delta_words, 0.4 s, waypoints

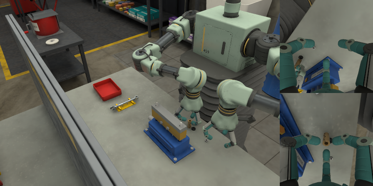R 180 734 735, -1 100 0, 99 1 -11, 30, tips 0 -23 133, 20 12 133, -20 12 133. L 272 698 589, 0 100 0, 33 0 -94, 59, tips 0 38 139, 32 -19 139, -33 -19 139. Base. Camera 777, -4 60 80, 100 7 0

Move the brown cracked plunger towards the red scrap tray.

R down 16 away 1 tipaway 0 open 1t500500500i500500500m500500500 L right 1 up 1 near 1 close 1t500501499i500500500m501500500 B500500500
